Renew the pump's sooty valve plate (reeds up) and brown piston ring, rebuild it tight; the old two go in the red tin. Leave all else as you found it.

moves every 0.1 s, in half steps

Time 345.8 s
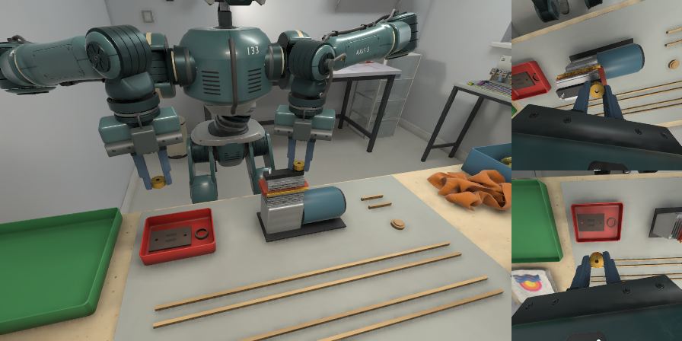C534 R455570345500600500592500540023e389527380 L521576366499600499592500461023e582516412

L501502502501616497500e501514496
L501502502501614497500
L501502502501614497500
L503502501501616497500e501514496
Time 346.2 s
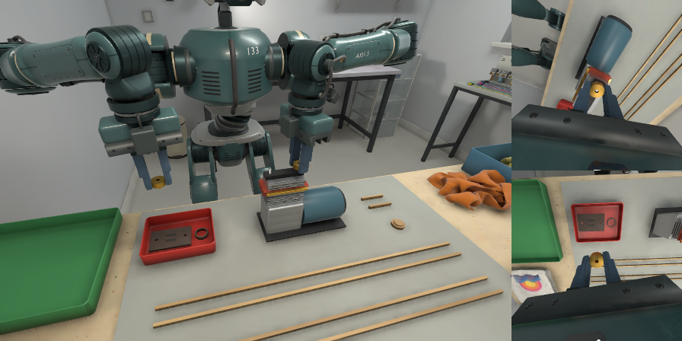C534 R455570345500600500592500540023e389527381 L521576366499600499533500406023e583520412

L503502501501616497500
L503502501501614497500
L503502501501614497500e499508496
L503502501501614497500
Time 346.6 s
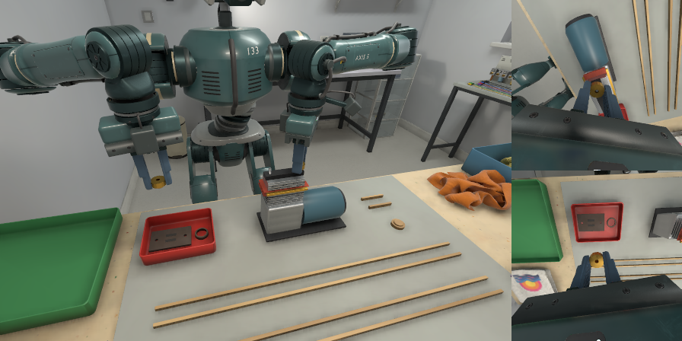C534 R455570345500600500592500540023e389527381 L521576366500600499452499412023e583523411

L503502501501616497500
L503502501502616499500
L503502501502614499500e499506498
L503502501501614497500
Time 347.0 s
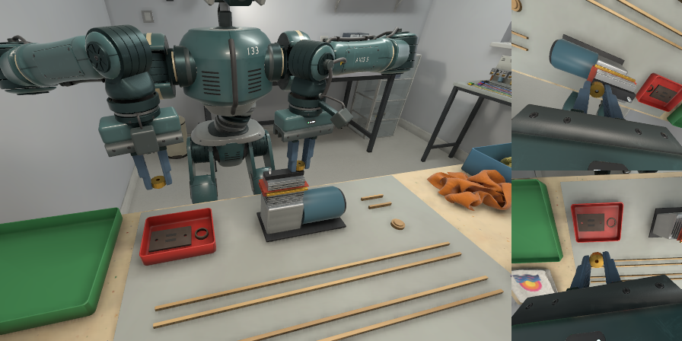C534 R455571345500600500592500540023e389527381 L522576366499600499403499476023e583525411

L500502500501616497500
L500502500501616497500
L500502500502608499500e496508495
L500502500502568499500
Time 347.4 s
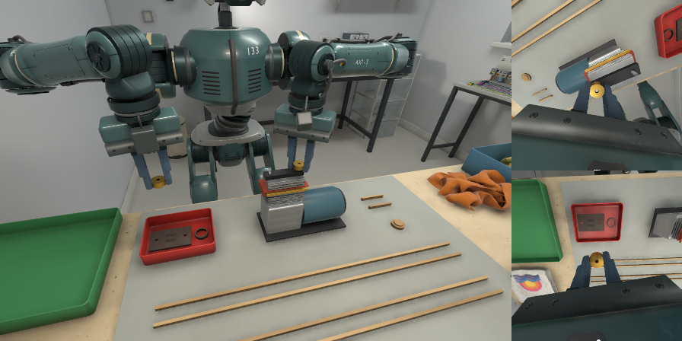C534 R455570345500600500592500540023e389527381 L522576366499600500414500552023e583528410

L501502502501526497500
hold
hold
L500502500500454500510
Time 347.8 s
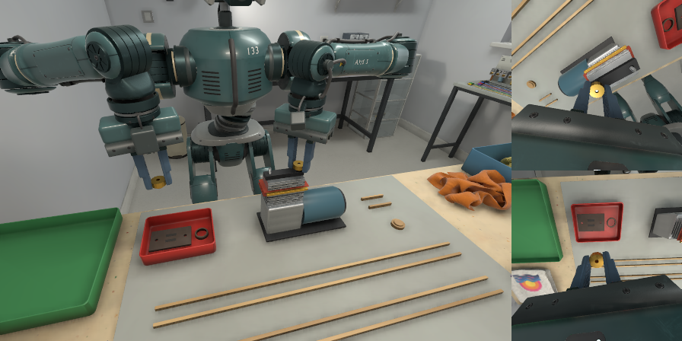C534 R455570345500600500592500540023e389527381 L522576366500600500416500554023e583528410

L500502500500408500508e498490501
L500502500500388500500
L500498500499388498500
L500500500499388498500e499488503
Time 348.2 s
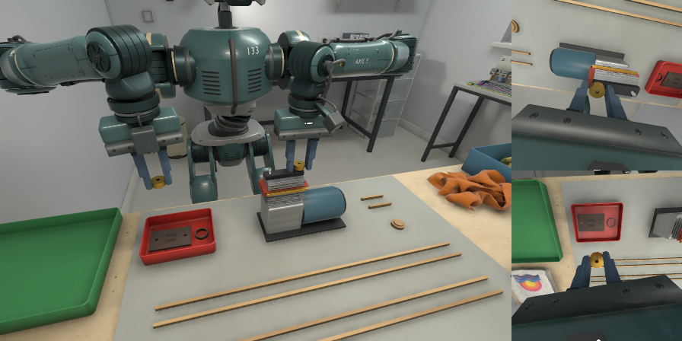C534 R455570345500600500592500540023e389527381 L522576366500600500401500487031e583526410

L500500500498386501500
L500498500498386501500
L500498500500388500500e499484503
L500500500500388500500
